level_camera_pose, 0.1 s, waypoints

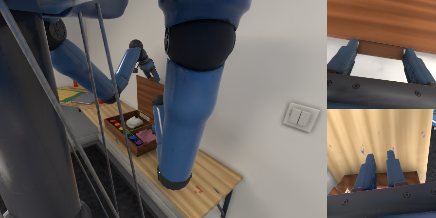R 29 501 715, 11 99 10, -75 15 -65, 22. L -51 269 1082, 42 83 36, -65 0 76, 80. Base. Camera 627, 2 40 91, 100 -5 0
R507625429511599510425515435022 L487567520542583536435500576080 B500500500

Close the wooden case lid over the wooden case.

L477570512539585534435499576070
